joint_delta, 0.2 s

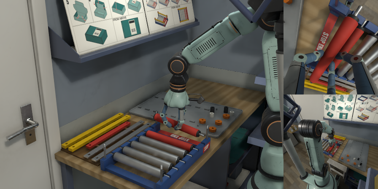R joints -4 -7 125 -3 48 -69, 333 18 941, 5 -2 -100, 25 97 -1, 29, tips 0 -29 147, 15 12 144, -15 12 144. Torso joints 166. Base. Camera -49 1118 1527, 40 -84 -37, -90 -43 -1

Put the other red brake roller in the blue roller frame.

R509533497521494448485t500512496i495494497m505494497 B500500500
